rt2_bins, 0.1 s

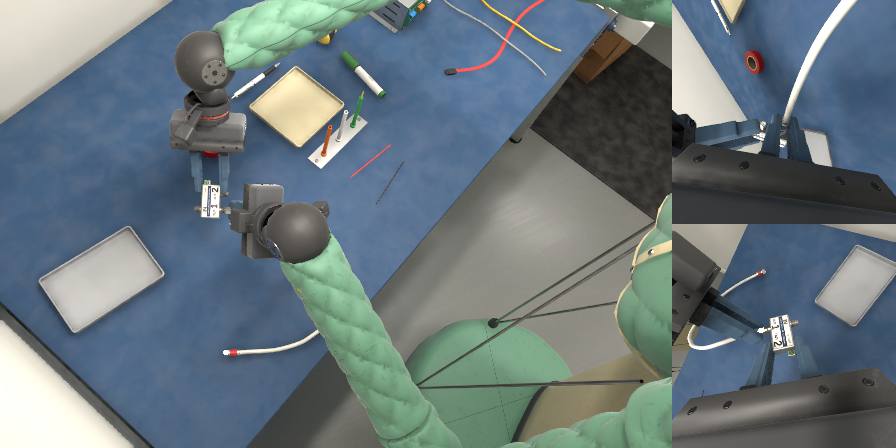R 780 227 173, -31 39 -86, 85 51 -7, 29. L 722 235 153, 63 -18 -76, -47 69 -55, 10. Camera 457 594 1112, 11 -41 -90, -83 -54 14

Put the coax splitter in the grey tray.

0 128 127 124 150 141 128 255 128 128 128 106 115 130 255
